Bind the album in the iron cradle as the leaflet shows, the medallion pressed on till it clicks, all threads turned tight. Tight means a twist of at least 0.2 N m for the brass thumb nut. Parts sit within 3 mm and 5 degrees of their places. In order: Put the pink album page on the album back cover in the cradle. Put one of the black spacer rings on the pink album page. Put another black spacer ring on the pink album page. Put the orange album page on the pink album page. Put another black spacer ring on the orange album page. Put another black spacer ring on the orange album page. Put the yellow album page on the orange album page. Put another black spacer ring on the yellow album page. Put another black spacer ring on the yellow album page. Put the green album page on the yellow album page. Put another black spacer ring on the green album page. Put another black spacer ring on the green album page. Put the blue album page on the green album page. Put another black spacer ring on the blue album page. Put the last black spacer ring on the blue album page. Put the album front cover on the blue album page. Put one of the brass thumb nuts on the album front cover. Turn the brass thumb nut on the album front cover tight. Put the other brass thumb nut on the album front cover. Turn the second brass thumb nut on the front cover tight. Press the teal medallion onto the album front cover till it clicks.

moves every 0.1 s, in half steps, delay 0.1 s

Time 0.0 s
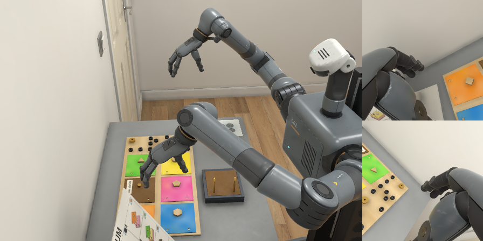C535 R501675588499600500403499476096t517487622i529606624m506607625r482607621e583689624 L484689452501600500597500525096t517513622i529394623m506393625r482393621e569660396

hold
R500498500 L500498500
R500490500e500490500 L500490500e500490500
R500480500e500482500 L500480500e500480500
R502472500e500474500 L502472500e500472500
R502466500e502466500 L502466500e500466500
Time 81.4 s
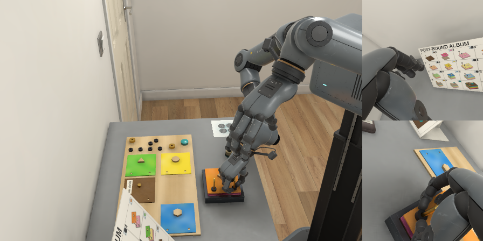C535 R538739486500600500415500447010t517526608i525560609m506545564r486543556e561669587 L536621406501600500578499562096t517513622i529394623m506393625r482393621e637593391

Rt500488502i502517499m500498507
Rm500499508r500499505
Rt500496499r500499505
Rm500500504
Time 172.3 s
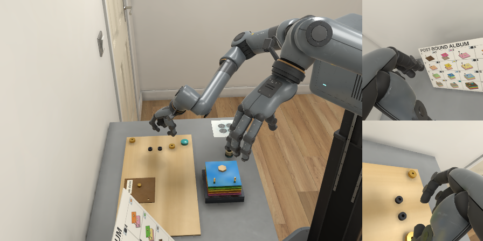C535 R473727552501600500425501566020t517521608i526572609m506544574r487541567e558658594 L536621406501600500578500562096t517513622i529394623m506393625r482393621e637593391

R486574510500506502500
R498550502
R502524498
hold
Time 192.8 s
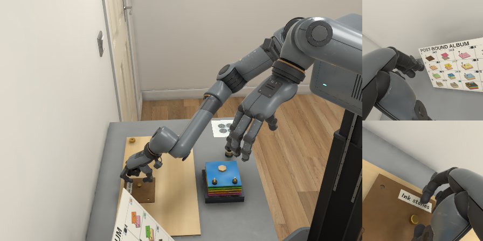C535 R454741501500600500401500517020t517521608i526571609m506544575r487540567e542668557 L536621406501600500578500562096t517513622i529394623m506393625r482393621e637593391

R500516500t500503500i500497500
R500530502500502500500t500505500i499495500
R502530500
R502522500i499495500
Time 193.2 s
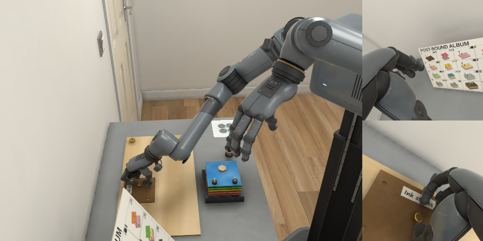C535 R454746501500600500402500518014t517525608i526567609m506544575r487540567e543670555 L536621406501600500578499562096t517513622i529394623m506393625r482393621e637593391

Rt500502500i499495500
Rt500502500i499495500
Rt500502500i499495500
Rt500503500i500495500
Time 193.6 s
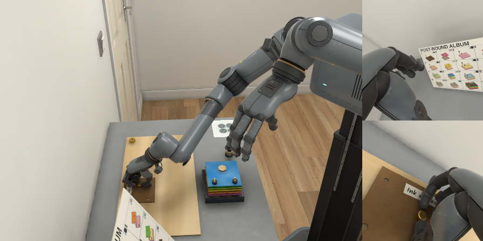C535 R454747501500600500402500518009t517527608i525561609m506544575r487540567e543670554 L536621406501600500578500562096t517513622i529394623m506393625r482393621e637593391

Rt500503500i500495500
Rt500504500i500495500
Ri500495500
Rt500500499i500499499
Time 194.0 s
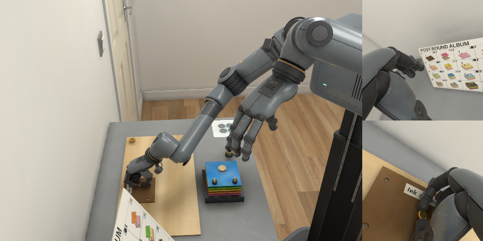C535 R454747501500600500402500518003t517530608i525556609m506544575r487540567e543670554 L536621406501600500578500562096t517513622i529394623m506393625r482393621e637593391

Rt501504498i500496497m500500498r500500498
Rt501508496i499492495m500500497r500500497
Rt501510496i499491495
Rt501510496i499490495m500500497r500500497
R500496500t502510497m500500497r500500497
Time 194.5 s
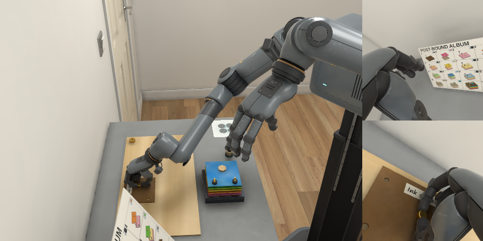C535 R454747501500600500402500518002t517531607i525556608m506544572r487540564e543670554 L536621406501600500578499562096t517513622i529394623m506393625r482393621e637593391

R500492500m500500497
R500482500m500500497r500500497
R500476500
R500482500t502510496i499490494m500500497r500500497
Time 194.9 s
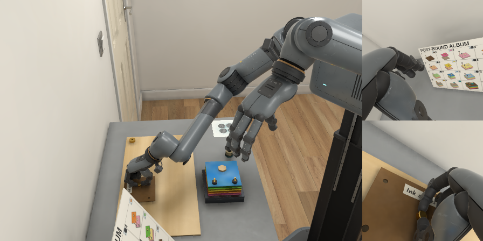C535 R454745501500600500402500518002t517532607i525556609m506544568r487540560e543670556 L536621406501600500578499562096t517513622i529394623m506393625r482393621e637593391

hold
R500498500m500500497r500501498
hold
R500496500
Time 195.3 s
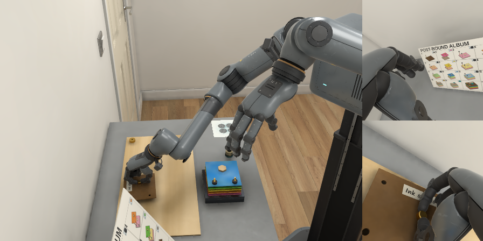C535 R454743501500600500402500518002t516532607i525556609m506544565r487541558e543669556 L536621406501600500578499562096t517513622i529394623m506393625r482393621e637593391

R502476500t503510496m500501498r500501499
R506450500
R520424501
R540410503500502500500e500476554
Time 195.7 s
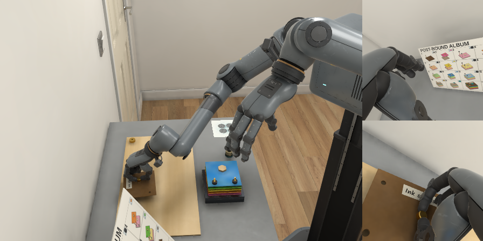C535 R455736501500600500402500518002t516532607i525556609m506545563r487542557e543667562 L536621406501600500578499562096t517513622i529394623m506393625r482393621e637593391

R564414504e506478560
R586428504502504498500e518488560
R602450503502504498500e526496553
R614468503500504500500
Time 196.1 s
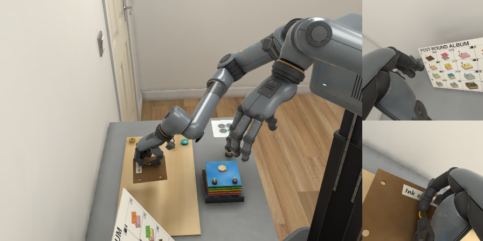C535 R470719501499600500402499520002t516532607i525556609m506545563r487542557e546664575 L536621406501600500578499562096t517513622i529394623m506393625r482393621e637593391

R616486505500504500500
R618496505
R618500505502504498500e535510529
R620502503
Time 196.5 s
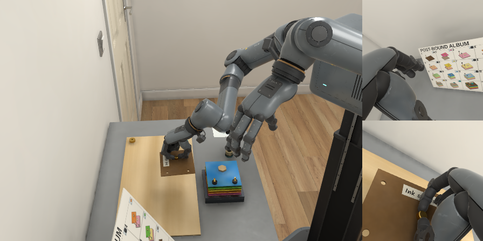C535 R495716502498600500402498522002t516532607i525556609m506545563r487542557e554666583 L536621406501600500578499562096t517513622i529394623m506393625r482393621e637593391

R618502503500504500500
R616504503
R606516503e534516511
R586528504500502498500e528514507
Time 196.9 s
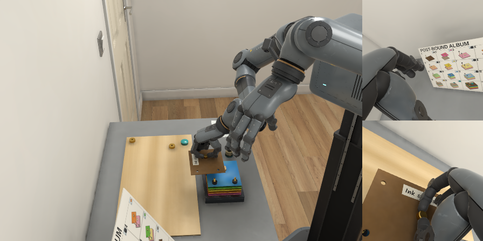C535 R520716503498600500403498524002t516532607i525556609m506545563r487542557e563670587 L536621406501600500578499562096t517513622i529394623m506393625r482393621e637593391

R552534502
R520532499
R504522500
hold
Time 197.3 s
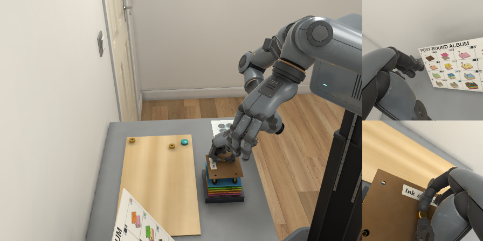C535 R530723503498600500403498525002t516532607i525556609m506545563r487542557e566672587 L536621406501600500578499562096t517513622i529394623m506393625r482393621e637593391

hold
hold
Rt504510496i499489493r500501500
hold
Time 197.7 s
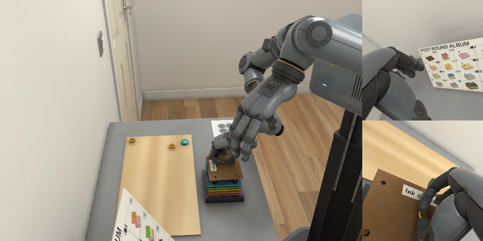C535 R530723503498600500403498525002t516532607i525556609m506545563r487542557e566672587 L536621406501600500578500562096t517513622i529394623m506393625r482393621e637593391

R498500500500502500500
R496500502
R498500502500502500500
R500502502
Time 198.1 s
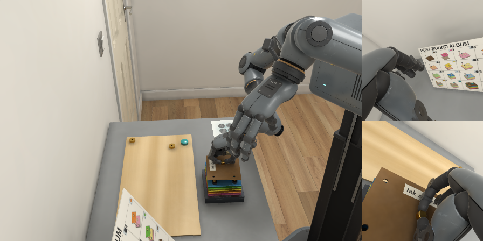C535 R529724503498600500403498526002t517532607i525556609m506545563r486543557e566672587 L536621406501600500578499562096t517513622i529394623m506393625r482393621e637593391

hold
R500502500
hold
R500502500
